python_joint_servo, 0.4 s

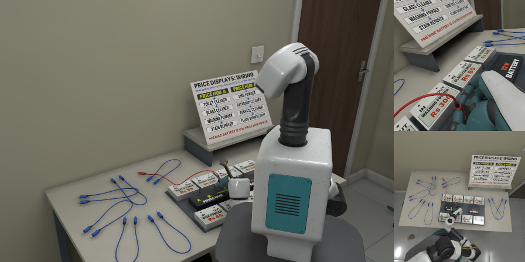R joints -36 22 125 -45 -78 151, 272 -439 57, 73 -30 -62, -36 -93 3, 2, tips 17 35 106, 18 57 108, 7 45 62, -10 43 56, -22 42 50. Torso joints 351. Base. Camera -4 838 899, 25 -87 -42, -96 -29 2
arm.servo_j([-0.622, 0.386, 2.186, -0.778, -1.356, 2.644])
arm.gripper.move(0.002)
arm.move_thumb(0.017, 0.035, 0.106)
arm.move_index(0.018, 0.057, 0.108)
arm.move_middle(0.007, 0.045, 0.062)
arm.move_ring(-0.010, 0.043, 0.056)
arm.move_little(-0.022, 0.042, 0.050)
torso.move(0.351)
base.move(0.000, 0.000, 0.000)

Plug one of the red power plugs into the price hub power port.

arm.servo_j([-0.618, 0.374, 2.166, -0.788, -1.338, 2.649])
arm.gripper.move(0.000)
arm.move_thumb(0.018, 0.041, 0.103)
arm.move_index(0.019, 0.052, 0.105)
arm.move_little(-0.021, 0.041, 0.051)
base.move(0.000, 0.000, -0.001)
